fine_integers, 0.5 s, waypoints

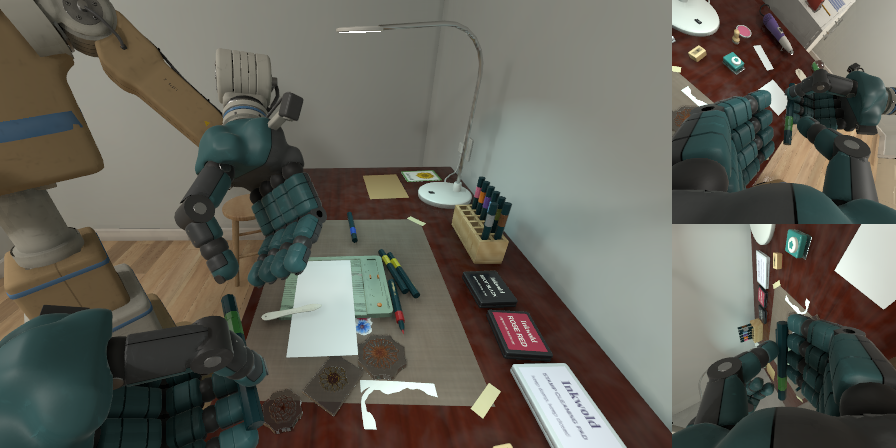R 715 144 204, 20 80 -57, -28 -51 -81, 10, tips 0 -21 179, 43 15 183, 14 15 183, -14 15 183, -43 15 183. L 639 224 269, 63 -43 -64, -12 -88 47, 36, tips 0 34 180, 43 -28 183, 14 -28 183, -14 -28 183, -43 -28 183. Camera 909 108 485, -63 58 -52, 69 73 -2
71500,14381,20449,-21328,4331,-575,1021,0,-2085,17936,4273,1516,18303,1424,1516,18303,-1424,1516,18303,-4273,1516,18303,63852,22376,26906,24696,708,9283,3564,0,3356,17999,4273,-2789,18343,1424,-2789,18343,-1425,-2789,18343,-4273,-2789,18343

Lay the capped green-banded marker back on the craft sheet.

71483,14374,20457,-21617,-5360,-5551,0,0,-19,16997,4273,593,18017,1424,593,18017,-1424,593,18017,-4273,593,18017,64853,19069,21608,23538,169,8993,3408,0,3135,17996,4273,-2764,18333,1424,-2856,18333,-1424,-2864,18333,-4273,-2764,18333
